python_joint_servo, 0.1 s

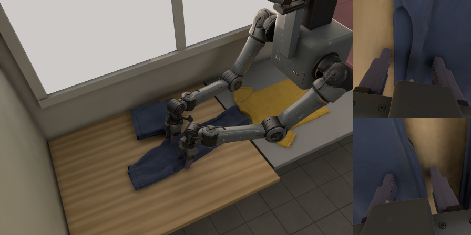R joints 34 -6 -7 66 -7 -84 15, 664 -120 21, 27 8 -96, 3 -100 -7, 52. L joints 41 -7 -19 57 -28 -80 51, 659 30 21, 28 -5 -96, 3 -100 6, 62. Torso joints 403. Base. Camera 979 932 1355, -22 -65 -73, -91 41 -9
right.servo_j([0.594, -0.110, -0.129, 1.156, -0.122, -1.475, 0.269])
right.gripper.move(0.052)
left.servo_j([0.714, -0.125, -0.339, 0.988, -0.486, -1.401, 0.889])
left.gripper.move(0.062)
torso.move(0.403)
base.move(0.000, 0.000, 0.000)

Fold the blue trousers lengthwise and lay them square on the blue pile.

right.servo_j([0.593, -0.109, -0.130, 1.152, -0.121, -1.469, 0.269])
left.servo_j([0.713, -0.124, -0.341, 0.984, -0.484, -1.396, 0.888])
